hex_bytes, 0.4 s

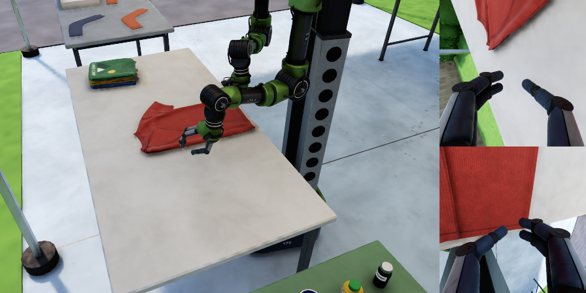R 49 818 1390, -26 86 43, -46 -50 73, 18, tips 0 -17 144, 12 18 145, -12 18 145. L -112 817 1024, -65 74 15, 72 67 -17, 31, tips 0 24 145, 12 -24 146, -12 -24 146. Base. Camera 912, 0 62 78, 100 0 0

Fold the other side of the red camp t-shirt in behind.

7968A98938E57DB842CFA8007B58238008318148008288139567798877E866E63AC28800800800800800800800800800800800800
